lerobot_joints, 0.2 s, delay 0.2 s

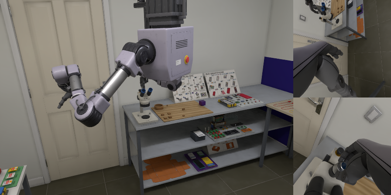R joints 16 21 90 -1 -77 38, 549 -464 1092, 0 1 -100, 78 -62 0, 26, tips 15 27 124, 22 67 125, 5 68 125, -11 40 58, -27 38 54. L joints 8 49 127 68 -90 -59, 450 360 1213, 34 25 -90, -12 97 23, 96, tips 15 12 123, 26 -106 124, 5 -106 125, -16 -106 122, -40 -102 103. Torso joints 762. Base. Camera -615 1000 1639, 58 -75 -33, -80 -60 -5
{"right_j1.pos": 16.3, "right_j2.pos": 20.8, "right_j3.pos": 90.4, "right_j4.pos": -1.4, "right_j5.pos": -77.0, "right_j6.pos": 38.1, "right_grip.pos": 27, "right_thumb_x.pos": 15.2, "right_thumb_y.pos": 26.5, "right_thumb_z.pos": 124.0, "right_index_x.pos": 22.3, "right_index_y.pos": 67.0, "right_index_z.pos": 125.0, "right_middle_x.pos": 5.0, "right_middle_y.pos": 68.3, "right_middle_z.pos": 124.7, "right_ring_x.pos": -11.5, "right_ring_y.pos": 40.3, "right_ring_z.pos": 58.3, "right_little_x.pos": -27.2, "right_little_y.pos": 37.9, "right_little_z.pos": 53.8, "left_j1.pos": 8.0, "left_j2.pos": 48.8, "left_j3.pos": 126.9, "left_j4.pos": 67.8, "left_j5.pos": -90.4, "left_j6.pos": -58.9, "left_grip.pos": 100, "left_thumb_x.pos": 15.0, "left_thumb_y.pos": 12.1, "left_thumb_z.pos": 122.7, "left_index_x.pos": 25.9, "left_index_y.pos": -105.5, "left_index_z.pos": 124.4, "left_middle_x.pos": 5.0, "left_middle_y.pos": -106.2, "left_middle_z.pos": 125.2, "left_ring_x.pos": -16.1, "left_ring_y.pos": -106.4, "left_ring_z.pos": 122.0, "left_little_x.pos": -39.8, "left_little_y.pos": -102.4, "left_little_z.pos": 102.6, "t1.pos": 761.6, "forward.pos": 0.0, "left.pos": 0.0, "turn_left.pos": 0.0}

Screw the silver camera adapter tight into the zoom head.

{"right_j1.pos": 14.5, "right_j2.pos": 24.8, "right_j3.pos": 92.5, "right_j4.pos": 9.3, "right_j5.pos": -73.4, "right_j6.pos": 26.5, "right_grip.pos": 12, "right_thumb_x.pos": 16.9, "right_thumb_y.pos": 44.7, "right_thumb_z.pos": 118.9, "right_index_x.pos": 21.2, "right_index_y.pos": 56.7, "right_index_z.pos": 122.8, "right_middle_x.pos": 5.0, "right_middle_y.pos": 59.3, "right_middle_z.pos": 121.7, "right_ring_x.pos": -11.6, "right_ring_y.pos": 42.1, "right_ring_z.pos": 56.0, "right_little_x.pos": -27.2, "right_little_y.pos": 38.9, "right_little_z.pos": 51.8, "left_j1.pos": 8.0, "left_j2.pos": 48.9, "left_j3.pos": 126.8, "left_j4.pos": 67.9, "left_j5.pos": -90.3, "left_j6.pos": -58.9, "left_grip.pos": 100, "left_thumb_x.pos": 14.9, "left_thumb_y.pos": 12.2, "left_thumb_z.pos": 122.7, "left_index_x.pos": 25.5, "left_index_y.pos": -106.2, "left_index_z.pos": 124.2, "left_middle_x.pos": 5.0, "left_middle_y.pos": -106.3, "left_middle_z.pos": 125.1, "left_ring_x.pos": -16.6, "left_ring_y.pos": -106.4, "left_ring_z.pos": 122.1, "left_little_x.pos": -39.7, "left_little_y.pos": -102.5, "left_little_z.pos": 102.5, "t1.pos": 761.6, "forward.pos": 0.0, "left.pos": -0.2, "turn_left.pos": 0.0}
